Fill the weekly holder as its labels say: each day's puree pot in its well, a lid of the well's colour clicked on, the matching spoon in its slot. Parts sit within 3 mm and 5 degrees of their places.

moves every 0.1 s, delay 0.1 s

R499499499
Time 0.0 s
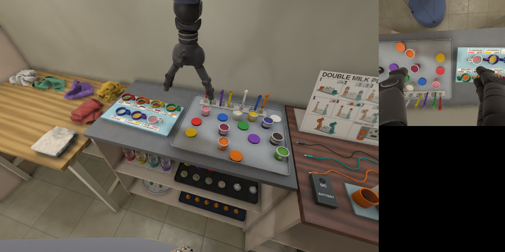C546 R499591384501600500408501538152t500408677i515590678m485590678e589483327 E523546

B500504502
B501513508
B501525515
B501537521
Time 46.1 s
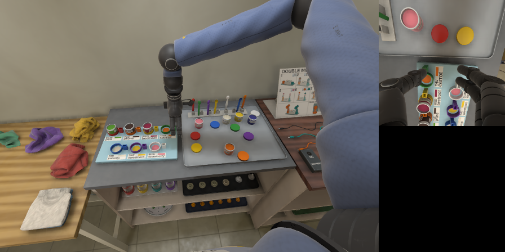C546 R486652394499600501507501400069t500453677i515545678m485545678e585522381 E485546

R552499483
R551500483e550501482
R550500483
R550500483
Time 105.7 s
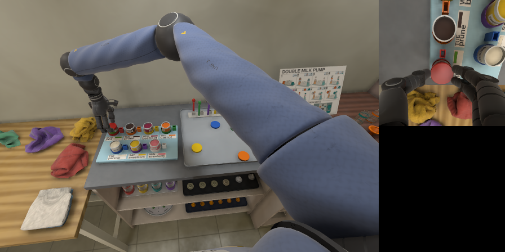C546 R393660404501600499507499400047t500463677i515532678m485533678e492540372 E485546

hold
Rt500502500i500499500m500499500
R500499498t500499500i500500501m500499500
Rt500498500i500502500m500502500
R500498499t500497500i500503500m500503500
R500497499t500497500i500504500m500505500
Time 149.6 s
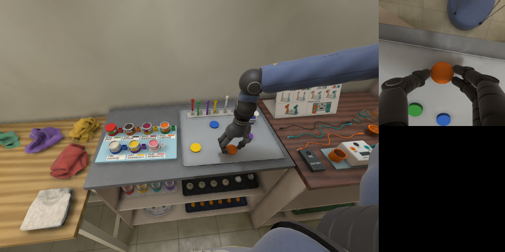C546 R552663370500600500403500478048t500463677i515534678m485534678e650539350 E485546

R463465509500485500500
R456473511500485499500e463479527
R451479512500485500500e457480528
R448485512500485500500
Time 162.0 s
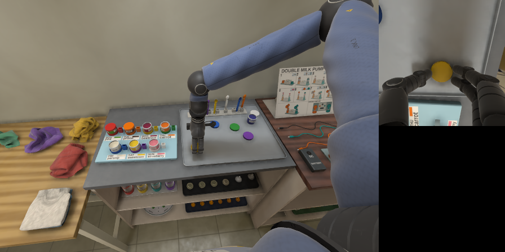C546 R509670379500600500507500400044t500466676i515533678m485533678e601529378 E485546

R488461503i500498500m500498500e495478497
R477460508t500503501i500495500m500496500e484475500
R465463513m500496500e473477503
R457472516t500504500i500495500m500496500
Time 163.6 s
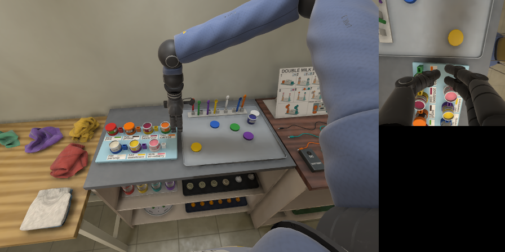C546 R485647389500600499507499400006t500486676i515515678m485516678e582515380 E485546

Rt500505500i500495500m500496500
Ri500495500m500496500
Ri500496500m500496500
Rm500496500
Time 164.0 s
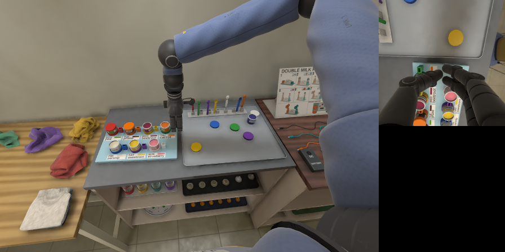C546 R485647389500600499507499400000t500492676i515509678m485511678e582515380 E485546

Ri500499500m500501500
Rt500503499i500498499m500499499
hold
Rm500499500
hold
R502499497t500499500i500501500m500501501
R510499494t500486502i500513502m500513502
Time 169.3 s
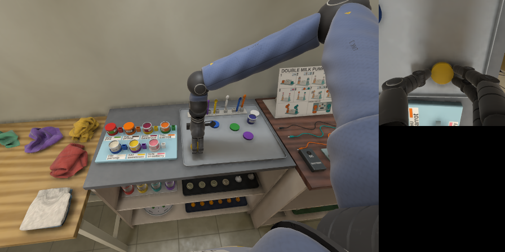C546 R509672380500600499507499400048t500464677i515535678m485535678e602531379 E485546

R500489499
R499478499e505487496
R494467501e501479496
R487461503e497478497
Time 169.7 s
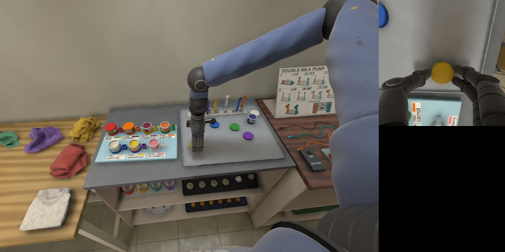C546 R509666380500600499507499400048t500464677i515535678m485535678e602528377 E485546

R475460508e486478500
R465464513e474481504
R457473516500500500500e465485507
R452481518e459490509
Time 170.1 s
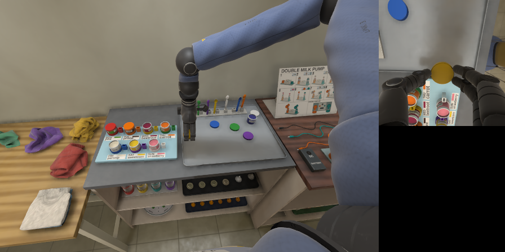C546 R497650385500600499507499400048t500464677i515535678m485535678e596518378 E485546

R449488519e455496510
R449493519e454500509
R449497519
R449498520
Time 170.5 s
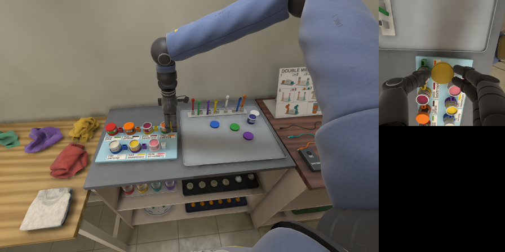C546 R475646393500600499507499400048t500464677i515535678m485535678e576514381 E485546

R450500519
R451502518
R455504516e457510503
R462505514502500501500e462508501
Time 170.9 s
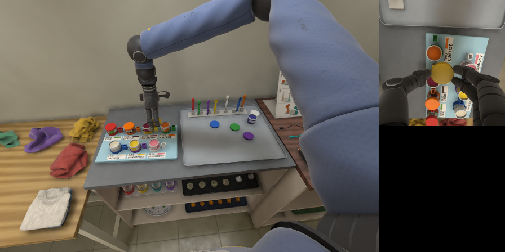C546 R454647402500600499507499400048t500464677i515535678m485535678e555517384 E485546

R472507510e473510501
R480509507e479511501
R488508504
R493506502
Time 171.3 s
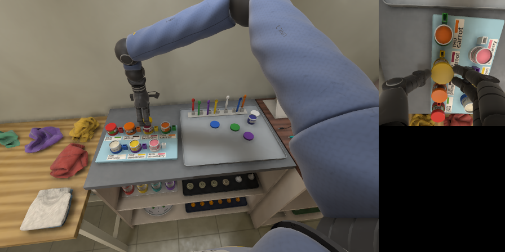C546 R443651407500600500507500400048t500464677i515535678m485535678e541521384 E485546

R497503499
hold
hold
R499499499
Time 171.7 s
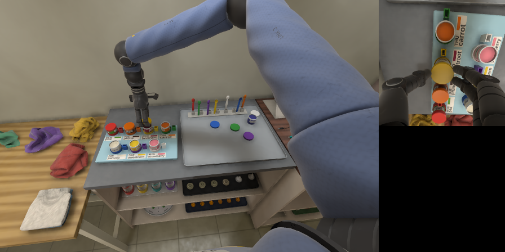C546 R442652407499600500507500400048t500464677i515535678m485535678e540522384 E485546

hold
hold
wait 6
R500504498
R500510498
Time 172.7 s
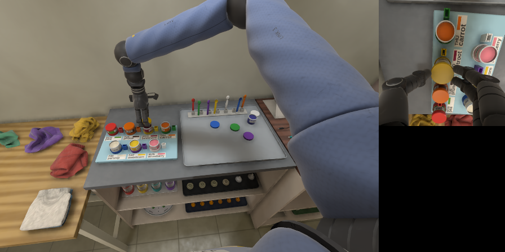C546 R442652407499600500507500400048t500464677i515535678m485535678e540522384 E485546

R500511498
R499509499
R499507499
R500506498
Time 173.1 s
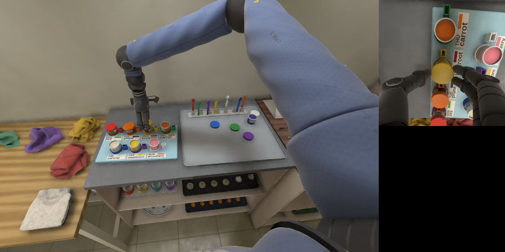C546 R442657407499600500507500400048t500464677i515535678m485535678e539525384 E485546

R500504498
R500503499
R499502499
hold
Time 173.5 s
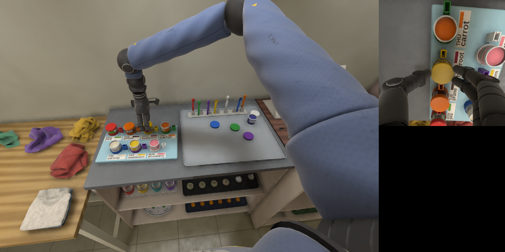C546 R442660407499600500507500400048t500464677i515535678m485535678e539527385 E485546

hold
hold
Rt500502500i500499500m500499500
Rt500501500i500500501m500500501
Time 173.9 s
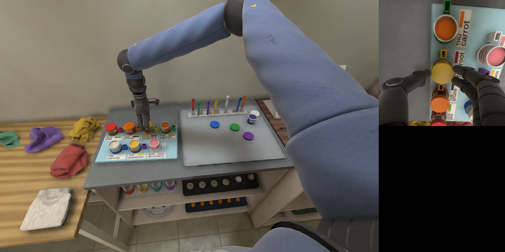C546 R442660407499600500507500400048t500464677i515535678m485535678e539527385 E485546

Rt500498500i500502500m500502500
R500498499t500497500i500503500m500503500
R500497499t500496500i500504500m500504500
R499494499t500492500i500508500m500508500
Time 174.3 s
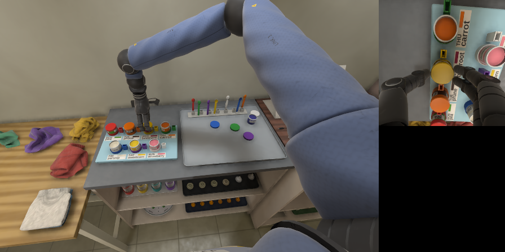C546 R442660407499600500507500400053t500462677i515537678m485537678e539527385 E485546

R499489500t500492500i500508500m500508500
R499486504500500499500
R498488515
R497492525
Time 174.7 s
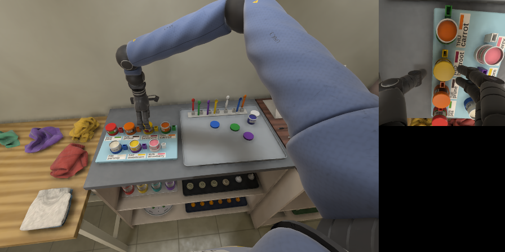C546 R442656409500600500507500400068t500454677i515545678m485545678e539525384 E485546

R497497524
R498502516500500500500e490503499
R499506507e493505500
R499509501
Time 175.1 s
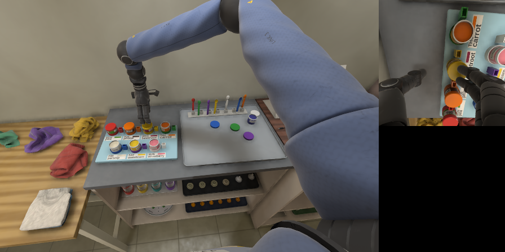C546 R441655418500600499507499400069t500453677i515545678m485545678e536525384 E485546

R499511499
R500512499
R500516499
R500518499i500501501
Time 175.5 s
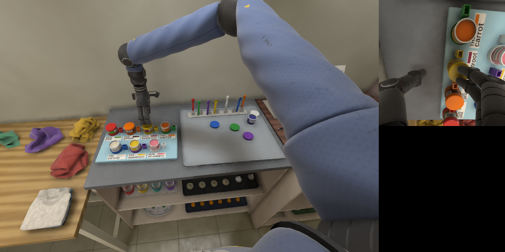C546 R441658419500600498507498400069t500453677i515545677m485545677e534528385 E485546

R500518499
Rm500502502
Ri500502503
Rm500502503
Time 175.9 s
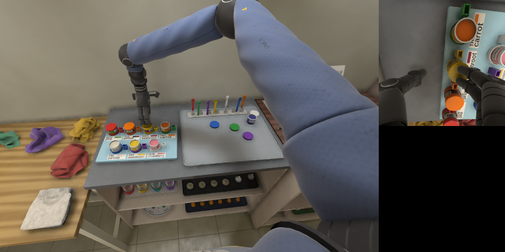C546 R440659419500600495507495400069t500453677i515545676m485545676e533529385 E485546

R500514498
R500506498i500502503m500502503
R503497498i500502503m500502503
R515489497
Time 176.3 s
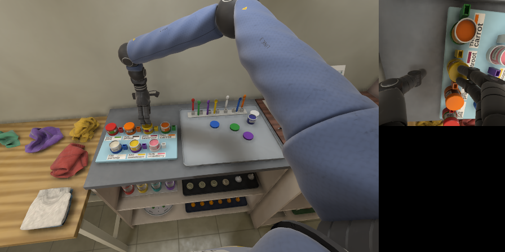C546 R441658419500600496507496400069t500453677i515545678m485545678e533529385 E485546

R531483496504501500500
R544483496503502501500i500499499m500499499e544485501
R552489497501502501500e548489500
R555494498500502500500
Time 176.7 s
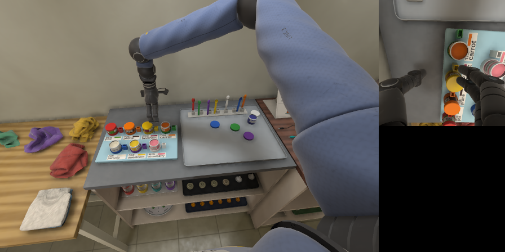C546 R456653418500600500505500400070t500453677i515546679m485546679e547523384 E485546

R555497498500502499500
R554498498500502499500
R555499498499503499500e548498494
R555498498e547498492
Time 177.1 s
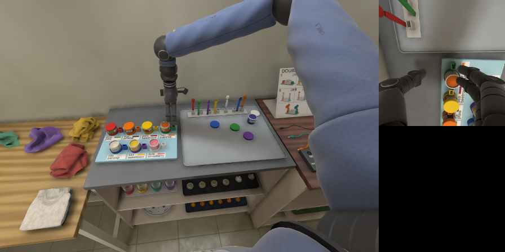C546 R480652418500600500502500400070t500453677i515546679m485546679e570520383 E485546

R555498498500502500500e547498490
R555499498500502500500
R554499498499502499500
R554499498499502499500
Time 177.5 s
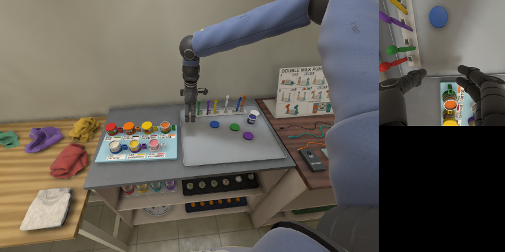C546 R504652417499600500499500400070t500453677i515546679m485546679e592518379 E485546

R555499498500502499500e544502484
R556500497500503499500e544501482
R555500497e547512481
R555502498500502500500e548522480
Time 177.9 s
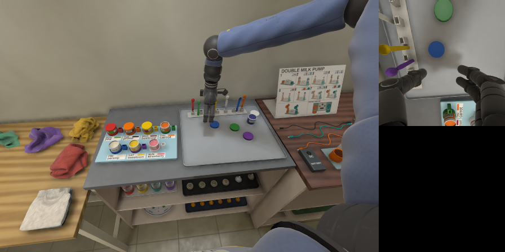C546 R528652417500600499495499400070t500453677i515546679m485546679e612519372 E485546

R554505498500502500500
R553508498500503499500
R550511498
R544515498499502499500
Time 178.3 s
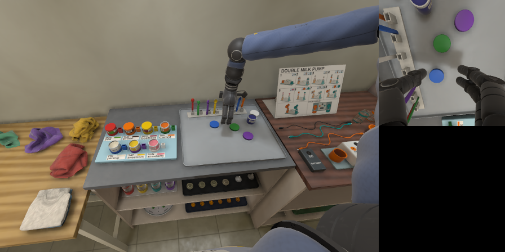C546 R551655417499600499492499400070t500453677i515546679m485546679e632526362 E485546

R535518498
R524520498500501499500e516524492
R514519498
R506514499
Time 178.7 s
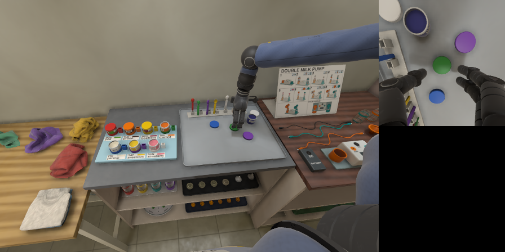C546 R565664416500600498491498400070t500453677i515546679m485546679e642533356 E485546

R501508500501501500500
R499503498
R499500498
hold
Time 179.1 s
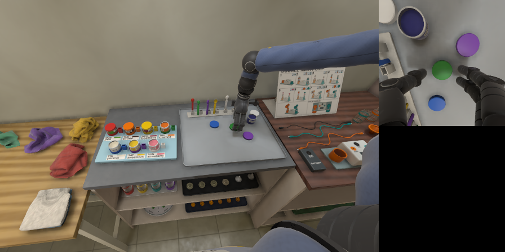C546 R566668416500600499490499401070t500453677i515546679m485546679e643536356 E485546

hold
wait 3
R499503498t500505500i500495500m500495500
R499508498
R499511499t500505500i500495500m500495500
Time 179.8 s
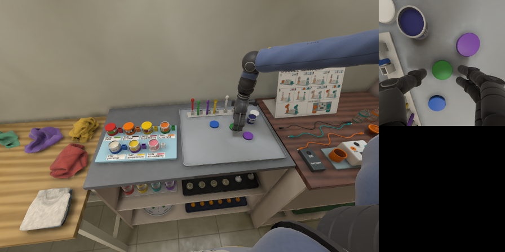C546 R566669417500600499490499401068t500454677i515545679m485545679e643537356 E485546

R499510499t500505500i500494500m500494500
R499506499t500506500i500494500m500494500
R499502499t500506499i500494499m500494499
Rt500506499i500494499m500494499
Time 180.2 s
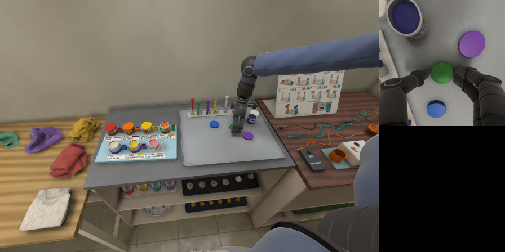C546 R566673416500600499490499401055t500461677i515538679m485538679e642539357 E485546

Rt500505500i500494500m500494500
Rt500501500i500499500m500499500
Rt500503499i500498499m500498499
Rt500504499
Rt500505499i500497499m500496499
hold
hold
R499498498
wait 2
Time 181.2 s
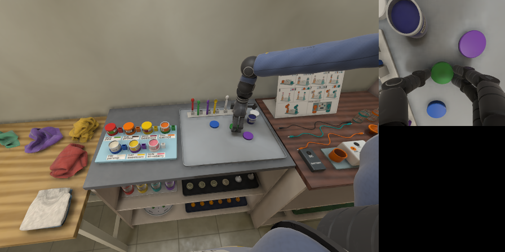C546 R566673417500600499490499401048t500464676i515534678m485534678e642539357 E485546

R500498499
R500497499
hold
R499495499
R499494499
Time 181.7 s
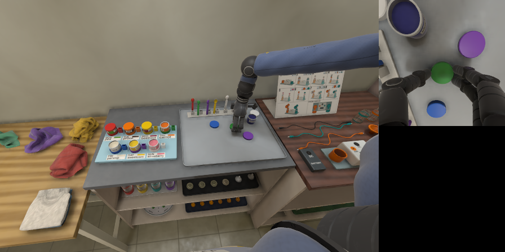C546 R566673416500600499490499401048t500464676i515534678m485534678e642539357 E485546

hold
hold
hold
R499489499
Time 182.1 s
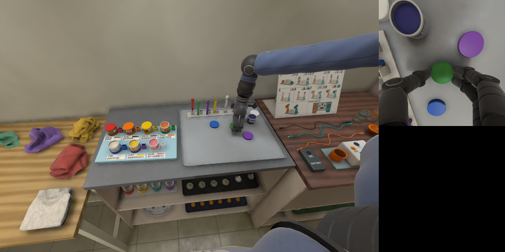C546 R566672417500600499490499401048t500464676i515534678m485534678e642539356 E485546

R497477499500499500500
R492466498e498484499
R484461497500498500500
R470460497500497500500
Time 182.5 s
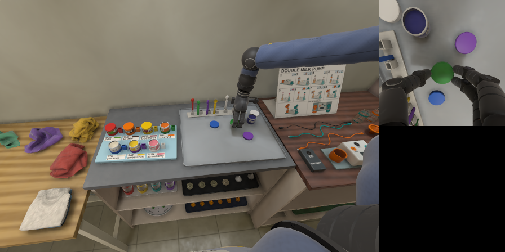C546 R564662416499600499491499400048t500464676i515534678m485534678e643535355 E485546

R459465496
R451473496500498499500
R446480495500497500500e465487522
R444486495500497500500e461488523
